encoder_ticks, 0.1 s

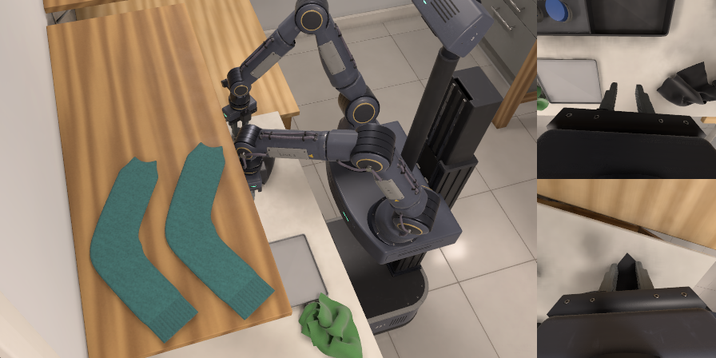R joints 9 24 -14 109 -19 41 63, 407 -351 18, 0 0 -100, -94 -35 0, 32. L joints -38 40 -9 79 -12 72 30, 476 -5 161, 0 0 -100, -8 -100 0, 32. Torso joints 462. Base. Camera 724 825 1466, -20 -54 -82, -95 30 3
2146,2326,1891,3287,1826,2520,2762,32,1616,2502,1942,2950,1912,2866,2391,32,462,0,0,2048

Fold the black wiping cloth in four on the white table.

2149,2333,1890,3288,1826,2511,2761,32,1617,2502,1942,2950,1912,2866,2391,32,462,0,0,2048
